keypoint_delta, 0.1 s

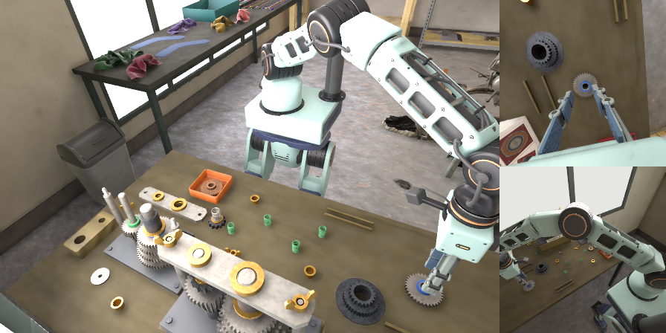R 320 568 320, 0 100 1, 49 -1 87, 44. Base. Camera 649, -5 64 77, 100 7 0

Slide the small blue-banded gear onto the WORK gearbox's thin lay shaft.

R509500494502500498502500498 B500500500
